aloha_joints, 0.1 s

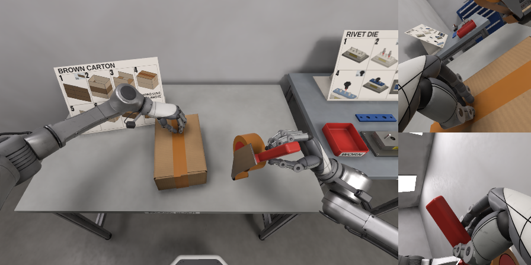R joints -8 59 -34 121 7 45 90, 382 -182 1107, -13 99 0, 74 10 67, 18, tips 15 30 134, 26 67 136, 6 62 134, -11 56 129. L joints 44 42 -56 72 -66 50 106, 619 86 903, 3 -25 -97, -11 96 -25, 4, tips 17 -40 134, 25 -60 136, 6 -61 135, -11 -61 131. Torso joints 817. Base. Head 0 52. Camera 128 -1 1509, 62 0 -79, 0 -100 0
[0.775, 0.728, -0.982, 1.253, -1.154, 0.870, 1.843, 0.04, 0.017, -0.040, 0.134, 0.025, -0.060, 0.136, 0.006, -0.061, 0.135, -0.011, -0.061, 0.131, -0.141, 1.033, -0.601, 2.117, 0.126, 0.783, 1.563, 0.17, 0.015, 0.030, 0.134, 0.026, 0.067, 0.136, 0.006, 0.062, 0.134, -0.011, 0.056, 0.129, 0.817, 0.000, 0.000, 0.000, -0.001, 0.902]

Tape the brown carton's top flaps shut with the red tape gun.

[0.764, 0.719, -0.981, 1.240, -1.151, 0.868, 1.825, 0.16, 0.015, -0.028, 0.136, 0.025, -0.060, 0.135, 0.006, -0.061, 0.135, -0.011, -0.061, 0.131, -0.026, 1.067, -0.610, 2.026, 0.203, 0.764, 1.670, 0.03, 0.013, 0.074, 0.114, 0.020, 0.037, 0.122, 0.006, 0.055, 0.132, -0.011, 0.053, 0.128, 0.816, 0.000, 0.000, 0.000, -0.001, 0.902]
